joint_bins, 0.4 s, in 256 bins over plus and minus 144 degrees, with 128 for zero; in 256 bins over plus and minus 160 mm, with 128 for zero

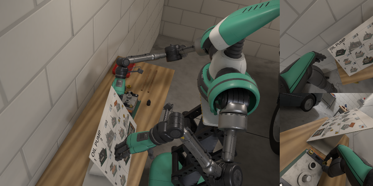R joints 46 27 -50 80 77 -73 -53, 487 -49 86, -1 0 -100, 5 100 0, 1, tips 15 35 124, 16 59 125, 6 44 64, -10 42 57, -22 42 52. L joints 2 57 41 118 66 -101 4, 373 465 342, 0 0 -100, -100 0 0, 96, tips 15 12 123, 21 -106 124, 4 -106 125, -13 -107 122, -28 -104 102. Torso joints 370. Base. Camera 390 1023 1132, 0 -74 -67, -99 -9 11

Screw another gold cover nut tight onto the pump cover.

120 130 129 144 93 132 183 0 129 133 126 129 122 126 128 129 127 127 129 127 128 128 127 128 128 128 128 128 128 128 255 128 128 128 128 128 128 128 128 128 128 128 128 128 128 128 128 128 128 128
